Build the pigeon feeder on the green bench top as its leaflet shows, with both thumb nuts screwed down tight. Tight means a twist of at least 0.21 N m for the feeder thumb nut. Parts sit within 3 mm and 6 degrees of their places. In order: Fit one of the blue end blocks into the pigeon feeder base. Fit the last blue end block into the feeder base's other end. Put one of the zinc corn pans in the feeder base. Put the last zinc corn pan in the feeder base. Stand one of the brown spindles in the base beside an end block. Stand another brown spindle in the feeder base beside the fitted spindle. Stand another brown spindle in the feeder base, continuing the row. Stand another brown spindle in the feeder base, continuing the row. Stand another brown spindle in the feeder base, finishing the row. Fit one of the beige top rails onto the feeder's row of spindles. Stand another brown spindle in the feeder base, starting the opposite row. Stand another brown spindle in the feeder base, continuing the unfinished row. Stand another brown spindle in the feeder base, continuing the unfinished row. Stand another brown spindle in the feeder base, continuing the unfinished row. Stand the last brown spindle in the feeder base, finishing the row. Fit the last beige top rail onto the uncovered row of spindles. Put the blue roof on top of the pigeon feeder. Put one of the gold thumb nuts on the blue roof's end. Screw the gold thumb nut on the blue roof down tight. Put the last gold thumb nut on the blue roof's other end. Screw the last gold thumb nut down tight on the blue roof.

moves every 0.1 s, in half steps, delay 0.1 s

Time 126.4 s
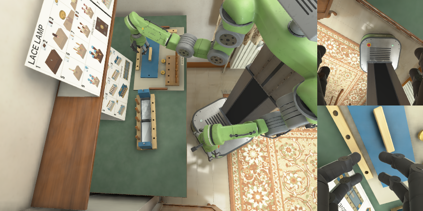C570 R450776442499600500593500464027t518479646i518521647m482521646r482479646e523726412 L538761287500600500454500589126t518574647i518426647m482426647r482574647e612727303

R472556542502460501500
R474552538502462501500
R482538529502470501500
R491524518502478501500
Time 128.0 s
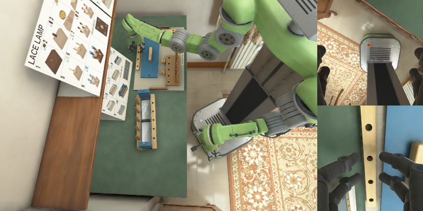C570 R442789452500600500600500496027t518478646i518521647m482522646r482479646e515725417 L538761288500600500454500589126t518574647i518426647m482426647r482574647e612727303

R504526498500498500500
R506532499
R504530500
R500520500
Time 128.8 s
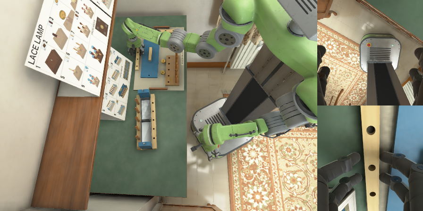C570 R440798453500600500600500497027t518478646i518521647m482522646r482479646e513726418 L538761288500600500454500589126t518574647i518426647m482426647r482574647e612727303

R501508498500500500500
hold
R507500497
hold
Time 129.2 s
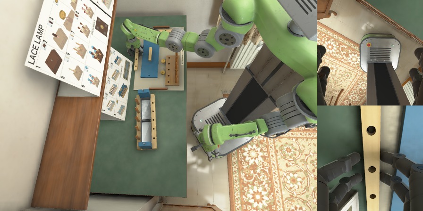C570 R438799453500600500600500497028t518478646i518522647m482522646r482479646e511725419 L538761287500600500454500589126t518574647i518426647m482426647r482574647e612727303

Rt500504500i500495500m500496500r500504500
hold
Rt500504500m500496500r500504500
Rt500504500i500494499m500495500r500504500
Rt500504500i500494499m500501500r500504500
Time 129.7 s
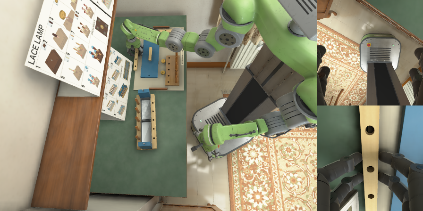C570 R438799453500600500600500497022t518482646i518520647m482519646r482482646e510725419 L538761287500600500454500589126t518574647i518426647m482426647r482574647e612727303

Rt500499500i500494500r500499500
Rt500505498i500492497m500491497r500507497
Rt500515494i500478491m500477491r500521491
Rt500524488i500466481m500466482r500533482
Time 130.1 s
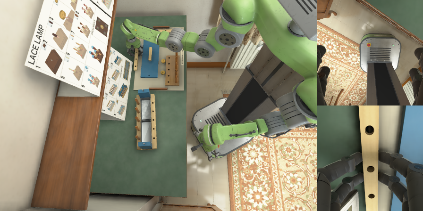C570 R438799453500600500600500497018t518484646i518518647m482518646r482484646e510725419 L538761287500600500454500589126t518574647i518426647m482426647r482574647e612727303

R508500498t500525487i500465481m500465481r500535481
Ri500465481
Rt500523488r500533481
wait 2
R508486498
R510472495
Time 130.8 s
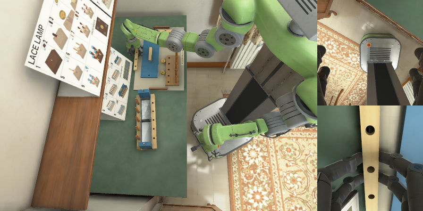C570 R438799453500600500600500497015t518485646i518517646m482517646r482485645e510725419 L538761287500600500454500589126t518574647i518426647m482426647r482574647e612727303

R515446483500496504500
R525430464500494504500
R536420433497490505500
R546422406496484507500
